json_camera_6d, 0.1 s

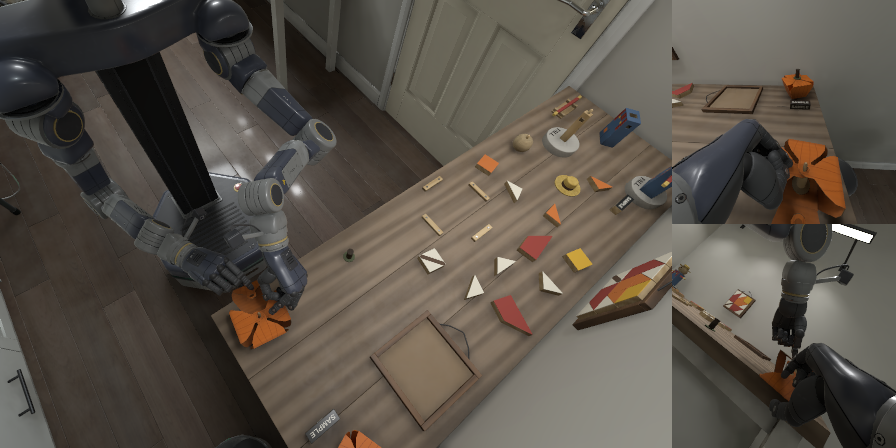R -214 141 805, 65 65 40, 59 -10 -80, 21, tips 15 22 124, 15 72 126, 6 43 74, -10 40 66, -21 39 59. L -131 177 722, -38 80 47, -84 -51 20, 0, tips 21 -44 80, 18 -48 124, 6 -43 75, -10 -40 66, -22 -38 60. Base. Camera 802, 8 -47 -88
{"right": {"position": [-0.214, 0.141, 0.805], "rotation": [0.476, -0.756, 0.450, 0.595, -0.099, -0.798], "gripper": 0.021, "thumb": [0.015, 0.022, 0.124], "index": [0.015, 0.072, 0.126], "middle": [0.006, 0.043, 0.074], "ring": [-0.010, 0.040, 0.066], "little": [-0.021, 0.039, 0.059]}, "left": {"position": [-0.131, 0.177, 0.722], "rotation": [-0.395, 0.317, -0.862, -0.838, -0.509, 0.197], "gripper": 0.000, "thumb": [0.021, -0.044, 0.080], "index": [0.018, -0.048, 0.124], "middle": [0.006, -0.043, 0.075], "ring": [-0.010, -0.040, 0.066], "little": [-0.022, -0.038, 0.060]}, "base": [0.000, 0.000, 0.000]}

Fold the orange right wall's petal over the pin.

{"right": {"position": [-0.207, 0.144, 0.788], "rotation": [0.491, -0.750, 0.443, 0.587, -0.091, -0.805], "gripper": 0.021, "thumb": [0.014, 0.022, 0.125], "index": [0.015, 0.072, 0.125], "middle": [0.006, 0.044, 0.074], "ring": [-0.010, 0.040, 0.066], "little": [-0.021, 0.039, 0.059]}, "left": {"position": [-0.132, 0.177, 0.723], "rotation": [-0.395, 0.319, -0.862, -0.838, -0.510, 0.196], "gripper": 0.000, "thumb": [0.022, -0.044, 0.080], "index": [0.017, -0.049, 0.124], "middle": [0.006, -0.043, 0.075], "ring": [-0.010, -0.040, 0.066], "little": [-0.022, -0.038, 0.059]}, "base": [0.000, 0.000, 0.000]}
